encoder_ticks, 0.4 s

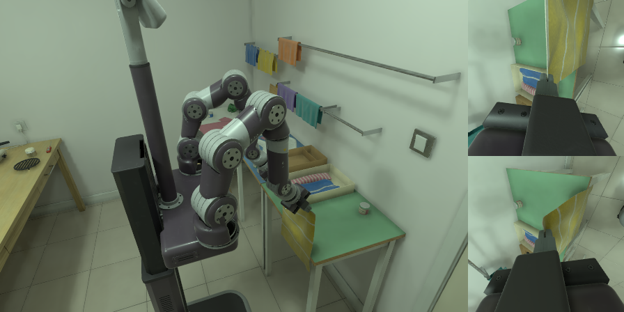R joints -16 14 37 125 1 -35 90, 424 -86 220, 61 17 -78, -75 -21 -63, 2. L joints -15 13 39 124 0 -35 -89, 422 91 216, 60 -16 -78, -76 19 -62, 2. Torso joints 791. Base. Camera -32 -777 927, 23 83 -50, 95 -30 -6
1866,2205,2472,3469,2055,1649,3068,2,1875,2200,2489,3460,2050,1654,1032,2,791,0,0,2048

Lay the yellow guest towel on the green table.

1885,2346,2466,3328,2044,1697,3075,3,1887,2343,2483,3318,2052,1703,1030,3,792,0,0,2048
